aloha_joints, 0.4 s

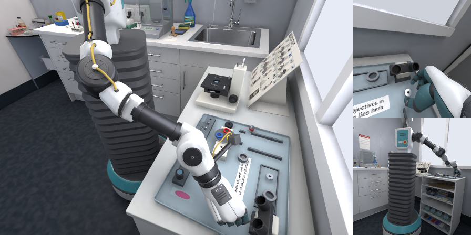R joints -8 56 58 34 -30 74, 331 -747 866, 33 9 -94, 26 -97 0, 21, tips 15 22 124, 15 72 126, 6 43 74, -10 40 66, -21 39 59. Torso joints 449. Base. Camera 152 -935 1382, 11 76 -65, 99 -16 -3
[-0.134, 0.978, 1.017, 0.593, -0.529, 1.299, 0.22, 0.015, 0.022, 0.124, 0.015, 0.072, 0.126, 0.006, 0.043, 0.074, -0.010, 0.040, 0.066, -0.021, 0.039, 0.059, 0.449, 0.000, 0.000, 0.000]

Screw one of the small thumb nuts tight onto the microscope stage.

[-0.044, 0.920, 0.914, 0.594, -0.502, 1.196, 0.22, 0.015, 0.022, 0.124, 0.015, 0.072, 0.125, 0.006, 0.043, 0.075, -0.010, 0.041, 0.066, -0.021, 0.039, 0.059, 0.449, 0.000, 0.000, 0.000]
